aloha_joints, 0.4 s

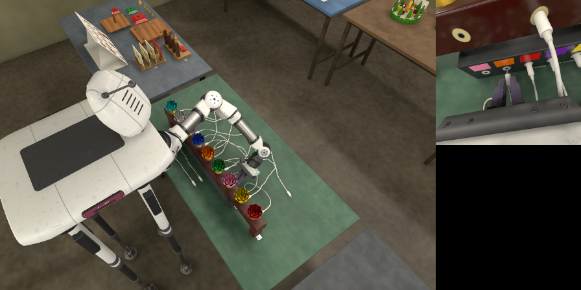R joints -21 100 125 98 39 78 128, 553 -164 844, -71 1 -70, 0 100 1, 10. Torso joints 681. Base. Camera 63 -723 2248, 32 47 -82, 81 -58 -2
[-0.370, 1.751, 2.180, 1.708, 0.686, 1.356, 2.229, 0.09, 0.681, 0.000, 0.000, 0.000]

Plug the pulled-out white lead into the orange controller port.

[-0.384, 1.756, 2.179, 1.753, 0.690, 1.333, 2.208, 0.00, 0.681, 0.000, 0.000, 0.000]
